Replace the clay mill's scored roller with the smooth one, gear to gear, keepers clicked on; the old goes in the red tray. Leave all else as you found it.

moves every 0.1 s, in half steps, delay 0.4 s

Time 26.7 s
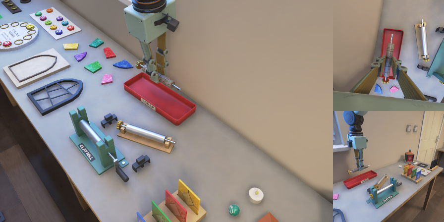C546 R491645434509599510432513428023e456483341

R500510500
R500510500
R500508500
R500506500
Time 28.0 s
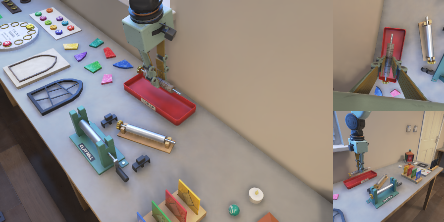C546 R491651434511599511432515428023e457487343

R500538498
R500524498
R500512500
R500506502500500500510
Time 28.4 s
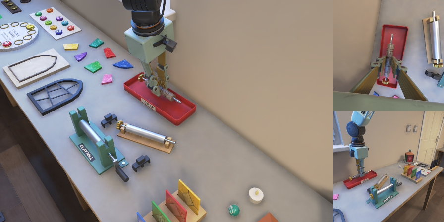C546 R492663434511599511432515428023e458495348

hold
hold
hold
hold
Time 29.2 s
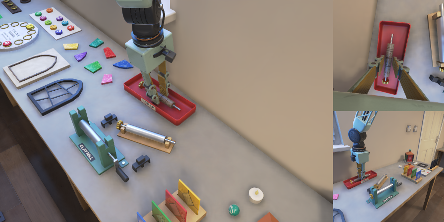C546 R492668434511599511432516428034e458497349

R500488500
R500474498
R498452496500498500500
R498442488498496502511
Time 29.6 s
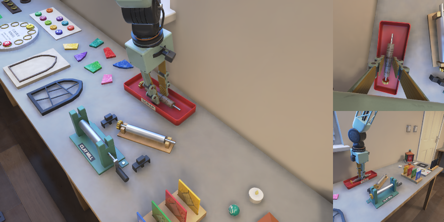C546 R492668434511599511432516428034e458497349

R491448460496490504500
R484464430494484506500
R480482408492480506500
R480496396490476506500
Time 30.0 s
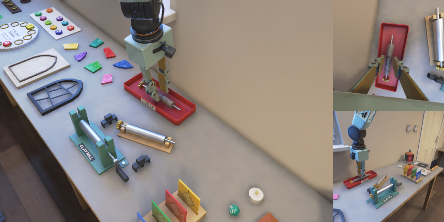C546 R491661434511599512433516427034e457490345

R478504392488476508500
R478504392486476508500
R478504400486478506500
R482504414488480506500
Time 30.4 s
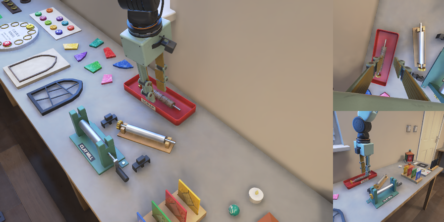C546 R488654418507599510442512419045e458478337

R489508440488486504500
R493508464490492504500
R494506482494496502500
hold
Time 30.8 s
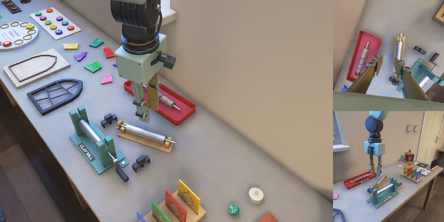C546 R484654397502600505457505410045e459471331

R500500500
hold
hold
hold
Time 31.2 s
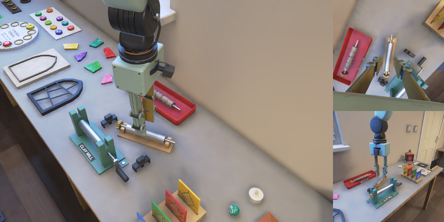C546 R482655390501600501462501407045e460471331

hold
R500510500
R502522502
R502538502
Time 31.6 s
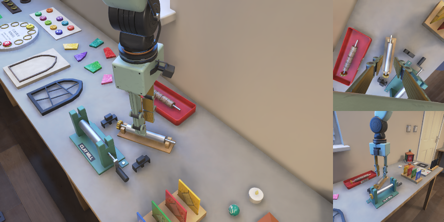C546 R482655390500600500462500407045e460471331

R500546500
R500540500
R500526500
hold
R500504500
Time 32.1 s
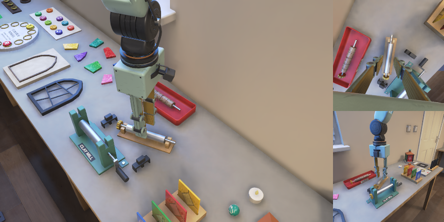C546 R483661390500600500462500407045e461476335

hold
R500500500500500500460
R500500500500500500460
R500500500500500500460
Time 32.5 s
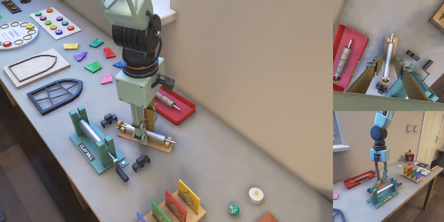C546 R483666390500600500462500407045e462478336

hold
R500500500500500500464
hold
hold
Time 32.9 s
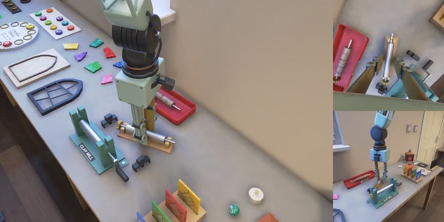C546 R483666390500600500462500407036e462478336

hold
hold
hold
R500488500
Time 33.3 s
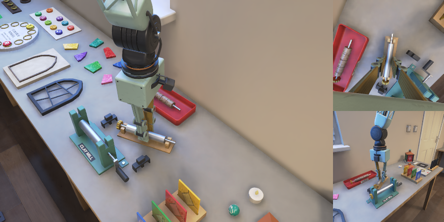C546 R483666390500600500462500407023e462478336

R500476500
R496454498
R490438498500504500500
R472422495498510500500
R454418489498516500500
R432430483498524500500
R416448480498530502500
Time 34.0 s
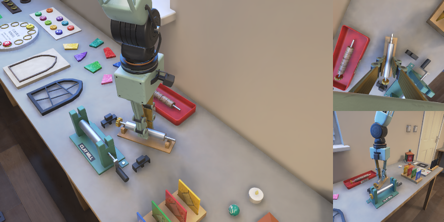C546 R482660390501600501462501408023e460472332

R406468480498534502500
R404480478498534502500
R410490478498530504500
R424496482498526504500
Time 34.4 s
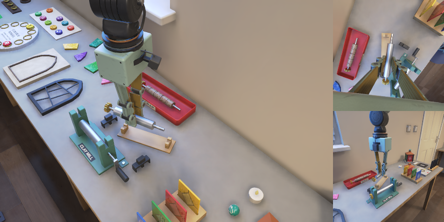C546 R471644387501600501448502414023e449459324

R448500489498520504500
R468500493498512504500
R486500496
R496500498500502502500
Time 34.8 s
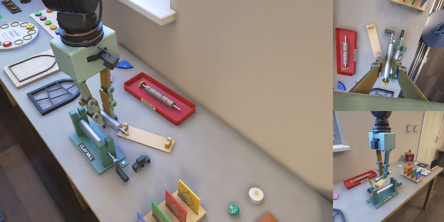C546 R451640383502600501430502429023e436454322

hold
hold
hold
hold
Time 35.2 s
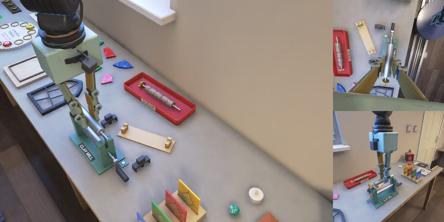C546 R445640381500600500425500434023e434454322

hold
R498506502
R498514502
R500522500
R500524500
R500526500
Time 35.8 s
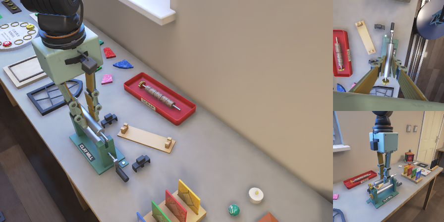C546 R445641381500600500424500435023e434454323

R500528500
R500528500
R500522500
R500510500
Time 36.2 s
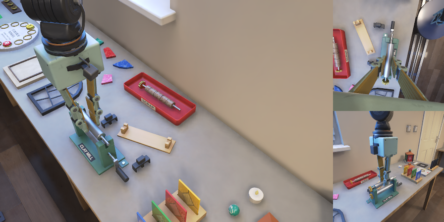C546 R445646381500600500424500435023e435458326

hold
hold
hold
hold
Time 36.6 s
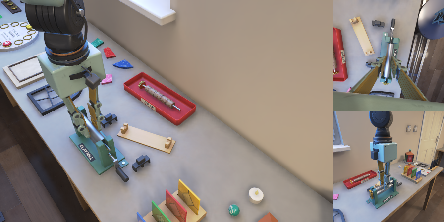C546 R445651381500600500424500435023e435461329

hold
hold
hold
R500500500500500500521
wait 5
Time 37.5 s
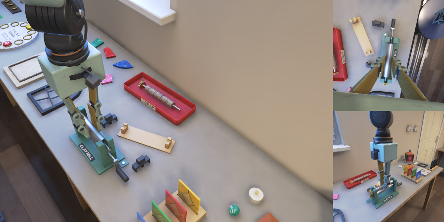C546 R445651381500600500424500435023e435461329

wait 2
R500490500
R502478498
R518464492
R540458483
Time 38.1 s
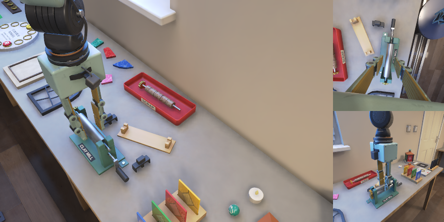C546 R445651381500600500424500435044e435461329

R567464471
R587476460
R597488456
R595496456
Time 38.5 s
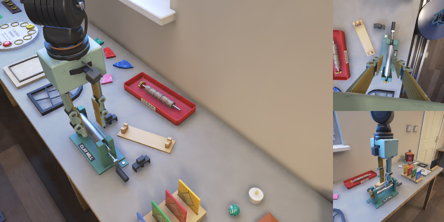C546 R449644380501600500424501435044e437456324

R585516460
R573536466
R550558479
R526568487
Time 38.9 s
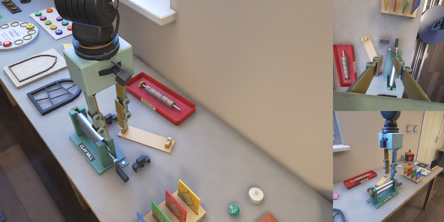C546 R468640371499600501424500435044e451452317

R510556496
R502536498
R500516500
hold
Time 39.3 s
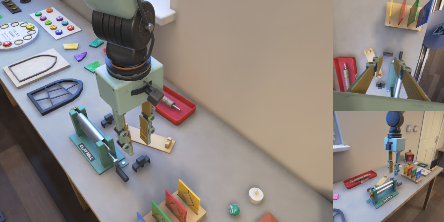C546 R480651366499600500424499435044e461459320

hold
hold
hold
R500508500
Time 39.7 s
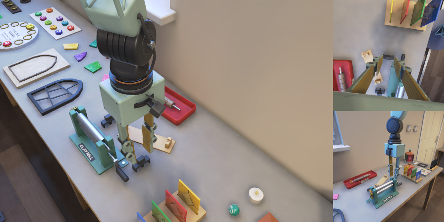C546 R480656365500600500424500435044e462463323

R500516500
R500528500
R500532500
R500530500
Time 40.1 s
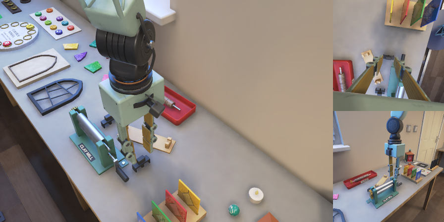C546 R480657365500600500424500435044e462463323

R500520500
R500508500
hold
hold
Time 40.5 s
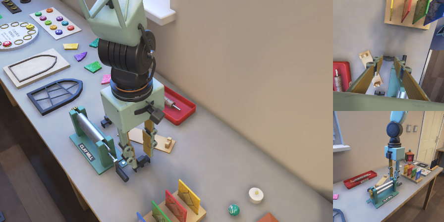C546 R480663365500600500424500435044e464468327

R500500500500500500460
R500500500500500500460
R500500500500500500460
R500500500500500500460
hold
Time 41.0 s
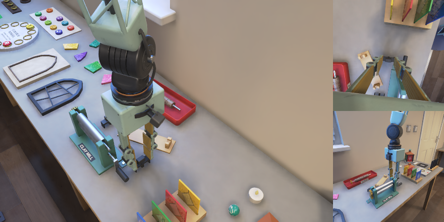C546 R480664365500600500424500435044e464469328

hold
hold
hold
hold
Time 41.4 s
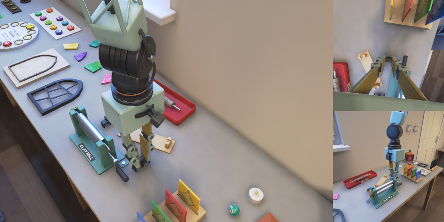C546 R480664365500600500424500435023e464469328

hold
R500490500
R500476500
R496454500
R492434500
R482416500
R470408505
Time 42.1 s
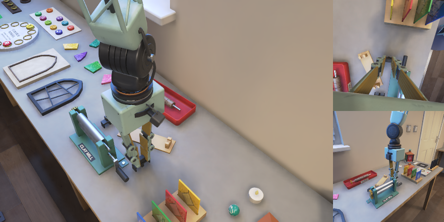C546 R480662365500600500424500435023e463467326

R450416505
R432432505
R424458506
R428480506
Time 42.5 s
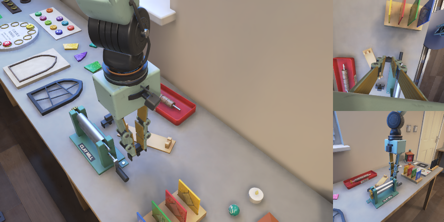C546 R476645366501600501424501435023e457454317

R446496505
R466500503
R484502502
hold
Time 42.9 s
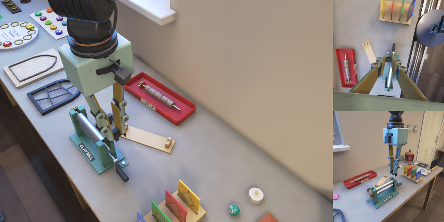C546 R462634367502600500424502435023e444446312

R500500500
hold
hold
hold
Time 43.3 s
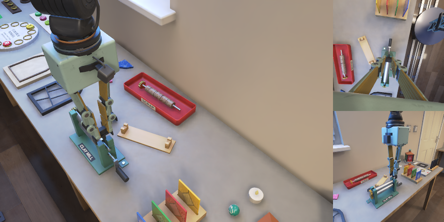C546 R457634367501600500424500435023e442446312

R500508500
R500518500
R500526500
R500526500
R502526500
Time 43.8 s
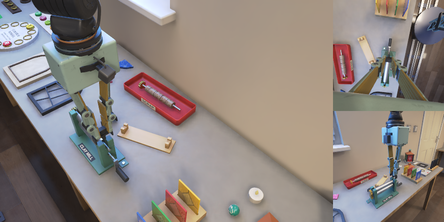C546 R457634367500600500424500435023e442447313

R500524500
R500522500
R500528502
R500530500
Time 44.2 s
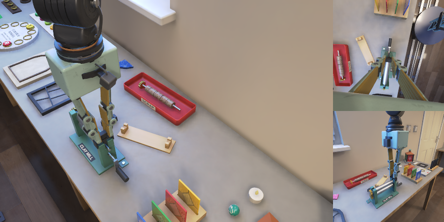C546 R457640367500600500424500435023e443450317

hold
hold
R500522502
R500514502
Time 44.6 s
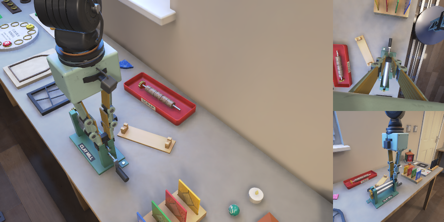C546 R457641367500600500424500435023e443451317

R500504500
R500498500
R500496500
hold
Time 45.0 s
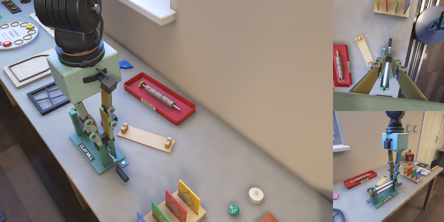C546 R457641367500600500424500435023e443450317

hold
R500498502
R500500502500500500521
hold
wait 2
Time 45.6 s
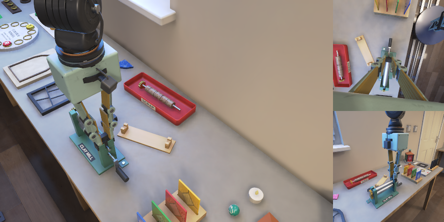C546 R457641367500600500424500435023e443450317

hold
hold
R500490498
R500478502
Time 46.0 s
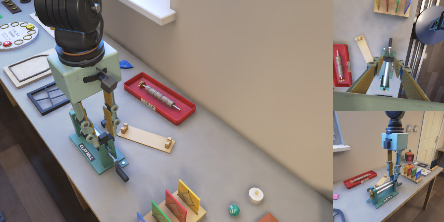C546 R457641367500600500424500435044e443450317

R496470518
R493474540
R489486568
R488500590
R486514604
